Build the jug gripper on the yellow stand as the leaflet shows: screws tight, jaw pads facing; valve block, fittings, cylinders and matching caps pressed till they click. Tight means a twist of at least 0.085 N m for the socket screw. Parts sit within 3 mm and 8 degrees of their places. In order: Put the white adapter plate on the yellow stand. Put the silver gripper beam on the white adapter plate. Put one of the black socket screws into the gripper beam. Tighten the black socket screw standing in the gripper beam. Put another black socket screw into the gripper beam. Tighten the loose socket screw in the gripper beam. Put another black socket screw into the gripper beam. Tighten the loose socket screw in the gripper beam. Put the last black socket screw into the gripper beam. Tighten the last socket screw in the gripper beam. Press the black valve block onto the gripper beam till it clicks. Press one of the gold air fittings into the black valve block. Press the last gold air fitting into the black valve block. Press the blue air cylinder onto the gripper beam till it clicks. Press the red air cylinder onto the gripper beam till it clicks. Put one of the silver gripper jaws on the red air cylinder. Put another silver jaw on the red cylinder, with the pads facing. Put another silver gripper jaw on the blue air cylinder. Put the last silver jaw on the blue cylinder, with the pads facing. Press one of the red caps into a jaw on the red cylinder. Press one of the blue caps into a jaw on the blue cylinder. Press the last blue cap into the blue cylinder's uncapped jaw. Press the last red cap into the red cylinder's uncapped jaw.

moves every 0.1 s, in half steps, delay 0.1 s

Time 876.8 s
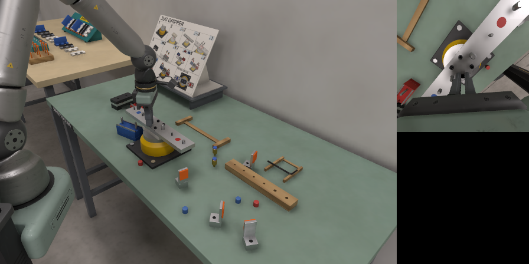C533 R461632472500600500472500404008e409509436

R502500502500616498500
R502500500500616498500e478506519
R502498500500618500500
R500498500500618500500
R500498500500614498500
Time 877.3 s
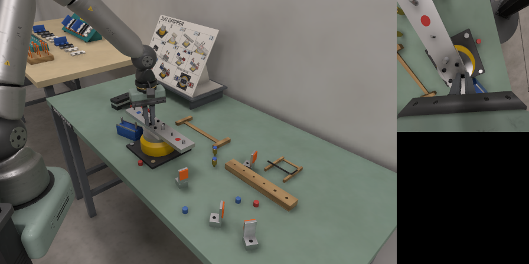C533 R462632472499600500401499484008e403511442

R500498500500602498500
R500498500500582500510
R500498500500546500505
hold
R500500500500502500500
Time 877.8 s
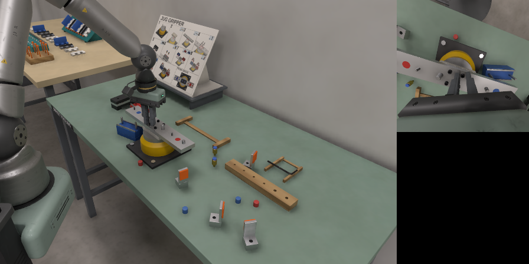C533 R462631472500600500410500543013e398513446

R500502500500492500500
R500502500500450500500
R502500498500406500500
R502498498500386500500
R500500500500382500500
